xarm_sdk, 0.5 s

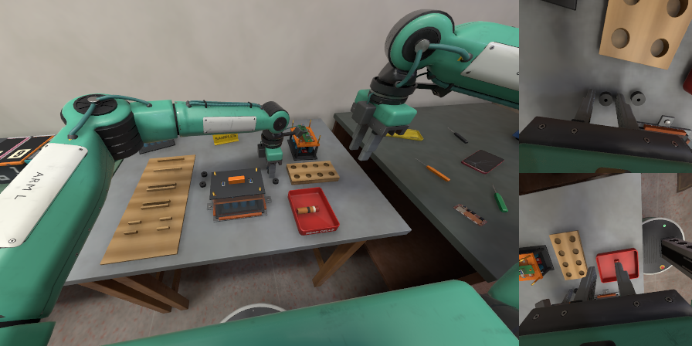R 429 -298 204, 0 0 -100, -100 0 0, 31. L 583 -119 14, 0 0 -100, -100 0 0, 34. Base. Head -8 45. Camera 136 -14 457, 70 -10 -71, -14 -99 0
right.set_servo_cartesian([429.2, -298.0, 204.3, 179.7, -0.1, -89.7])
right.set_gripper_position(240)
left.set_servo_cartesian([582.7, -118.7, 14.3, -180.0, -0.1, -89.8])
left.set_gripper_position(263)
base.move(0.0, 0.0, 0.0)
head.move(-8.3, 44.7)

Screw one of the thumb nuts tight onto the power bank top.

right.set_servo_cartesian([429.0, -298.1, 204.4, 179.7, -0.2, -89.7])
left.set_servo_cartesian([582.9, -118.7, 14.4, -180.0, -0.1, -89.8])
left.set_gripper_position(0)
head.move(-8.1, 44.6)
